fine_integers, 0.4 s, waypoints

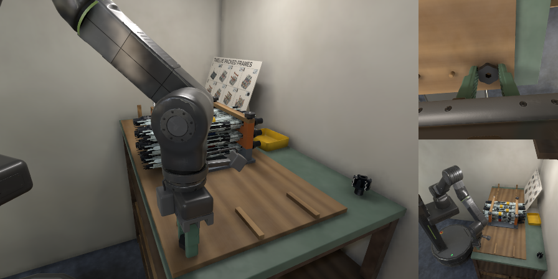R 131 -585 25, 0 0 -100, -70 -71 0, 31. Base. Camera -151 -734 343, 87 34 -37, 37 -93 1
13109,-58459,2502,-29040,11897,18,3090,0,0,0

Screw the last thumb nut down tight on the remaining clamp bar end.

13272,-58376,5360,-29113,11780,-10,2114,-3,6,2
